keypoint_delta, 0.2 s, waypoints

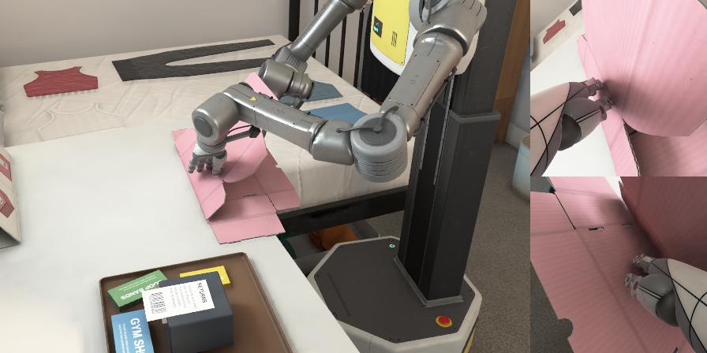R -19 791 1413, 8 98 16, -69 17 -70, 40, tips 30 104 101, 29 155 104, 4 166 109, -19 156 106. L -106 752 1204, 6 98 -18, 33 -19 -92, 39, tips 31 -106 100, 26 -156 103, 5 -166 110, -19 -157 106. Base. Camera 1578, 0 51 86, 100 -1 0

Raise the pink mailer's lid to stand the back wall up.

R497510499500496499521497521t500500500i500500501m502478519r500499501 L495497498502498493501501501t500501501i504502502m500500500r500500500 B500500500
